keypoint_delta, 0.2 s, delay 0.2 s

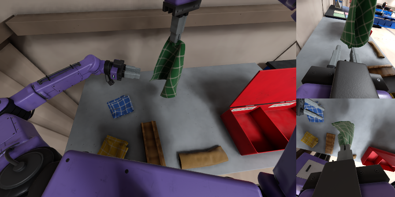R 91 178 368, 0 100 0, 81 0 58, 2. L -52 367 399, 98 21 -3, -3 0 -100, 30. Base. Head 9 56. Camera 601, 0 83 56, 100 0 0

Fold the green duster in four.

R499500500502500507499500494 L501494497502500510497499510 B500500500 E500499
